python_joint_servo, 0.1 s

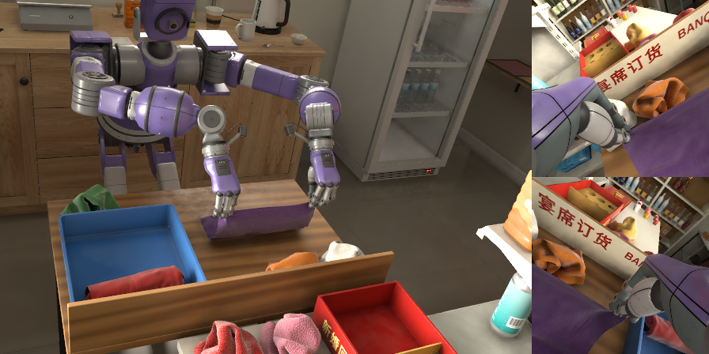R joints 133 12 -97 78 67 -71 73, 640 47 151, 0 5 -100, 100 -1 0, 0, tips 13 46 125, 23 49 125, 2 50 128, -13 47 122. L joints 117 56 -75 87 70 -67 33, 643 287 150, 0 -6 -100, -100 1 0, 0, tips 15 -40 125, 21 -51 126, 4 -47 125, -13 -47 122. Torso joints 339. Base. Camera 1634 -404 927, -75 41 -52, 39 91 16
right.servo_j([2.313, 0.203, -1.695, 1.357, 1.163, -1.240, 1.279])
right.gripper.move(0.000)
right.move_thumb(0.013, 0.046, 0.125)
right.move_index(0.023, 0.049, 0.125)
right.move_middle(0.002, 0.050, 0.128)
right.move_ring(-0.013, 0.047, 0.122)
left.servo_j([2.048, 0.970, -1.308, 1.518, 1.224, -1.176, 0.577])
left.gripper.move(0.000)
left.move_thumb(0.015, -0.040, 0.125)
left.move_index(0.021, -0.051, 0.126)
left.move_middle(0.004, -0.047, 0.125)
left.move_ring(-0.013, -0.047, 0.122)
torso.move(0.339)
base.move(0.000, 0.000, 0.000)

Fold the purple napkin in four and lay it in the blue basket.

right.servo_j([2.276, 0.175, -1.702, 1.266, 1.146, -1.195, 1.233])
right.move_thumb(0.017, 0.065, 0.117)
right.move_index(0.020, 0.037, 0.120)
right.move_middle(0.004, 0.041, 0.123)
right.move_ring(-0.013, 0.048, 0.122)
left.servo_j([2.039, 0.927, -1.333, 1.438, 1.218, -1.128, 0.550])
left.move_thumb(0.017, -0.061, 0.117)
left.move_index(0.020, -0.039, 0.121)
left.move_middle(0.005, -0.043, 0.123)
left.move_ring(-0.013, -0.048, 0.122)
